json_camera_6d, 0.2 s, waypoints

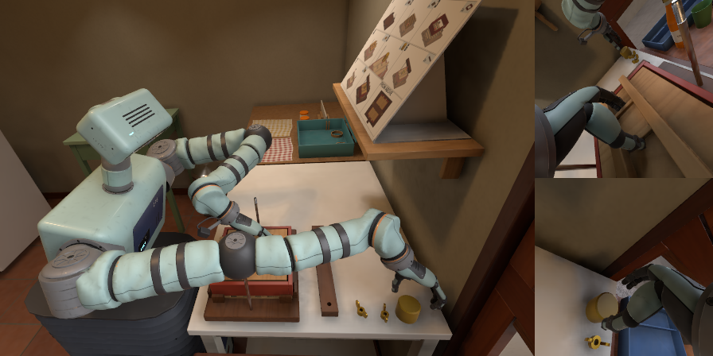R 332 265 636, 8 83 55, 87 20 -44, 66, tips 12 0 104, 17 78 105, 3 79 105. L -37 193 763, 9 84 54, -99 4 11, 62, tips 13 -3 105, 17 -77 106, 4 -78 105. Base. Camera 1455, -8 -83 -55
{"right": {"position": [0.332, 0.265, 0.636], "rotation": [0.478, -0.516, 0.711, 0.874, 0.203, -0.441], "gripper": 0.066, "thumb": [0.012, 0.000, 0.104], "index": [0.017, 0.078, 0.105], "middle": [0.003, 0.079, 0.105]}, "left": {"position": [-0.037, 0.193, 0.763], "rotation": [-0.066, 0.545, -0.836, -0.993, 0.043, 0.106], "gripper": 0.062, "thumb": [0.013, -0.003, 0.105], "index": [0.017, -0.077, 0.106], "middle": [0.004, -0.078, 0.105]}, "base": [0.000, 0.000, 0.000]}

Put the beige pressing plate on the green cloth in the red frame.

{"right": {"position": [0.332, 0.268, 0.639], "rotation": [0.459, -0.519, 0.721, 0.884, 0.192, -0.425], "gripper": 0.065, "thumb": [0.013, 0.001, 0.104], "index": [0.017, 0.078, 0.105], "middle": [0.004, 0.078, 0.105]}, "left": {"position": [-0.037, 0.192, 0.762], "rotation": [-0.065, 0.544, -0.836, -0.993, 0.044, 0.106], "gripper": 0.047, "thumb": [0.014, -0.032, 0.101], "index": [0.017, -0.057, 0.105], "middle": [0.004, -0.069, 0.104]}, "base": [0.000, 0.000, 0.000]}
